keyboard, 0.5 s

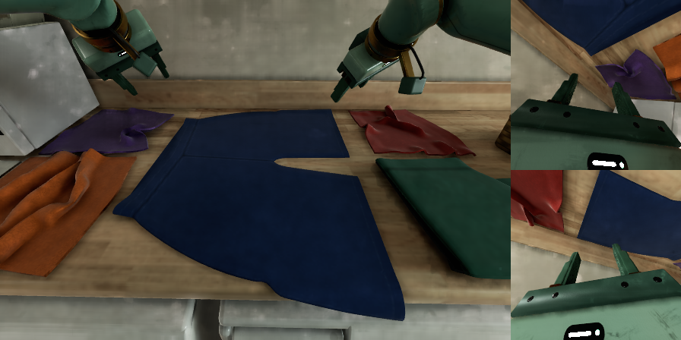R 205 161 470, -3 78 63, -85 32 -43, 60. L -223 139 456, -5 75 66, -84 33 -44, 64. Base. Head 0 40. Camera 1232, 0 64 77, 100 0 0

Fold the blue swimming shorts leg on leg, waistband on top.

R> f51 w2 L> f51 w2
